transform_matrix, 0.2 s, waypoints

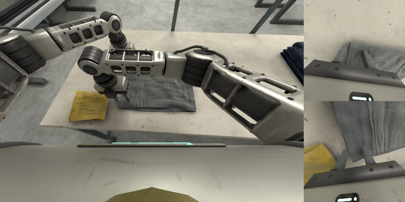R 332 135 826, 0 -13 -99, -6 -99 13, 46. L 537 126 825, -1 -13 -99, -5 -99 13, 46. Base. Head 0 62. Camera 104 0 1231, 47 0 -88, 0 -100 0
right matrix: 0.998 -0.058 -0.002 0.332 -0.058 -0.990 -0.126 0.135 0.005 0.126 -0.992 0.826; gripper: 0.046
left matrix: 0.998 -0.054 -0.012 0.537 -0.055 -0.990 -0.128 0.126 -0.005 0.128 -0.992 0.825; gripper: 0.046
base: 0.000 0.000 0.000
head: -0.001 1.082

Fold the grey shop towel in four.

right matrix: 0.998 -0.057 -0.011 0.332 -0.058 -0.991 -0.117 0.135 -0.004 0.118 -0.993 0.822
left matrix: 0.998 -0.054 -0.012 0.537 -0.055 -0.990 -0.127 0.126 -0.005 0.128 -0.992 0.823
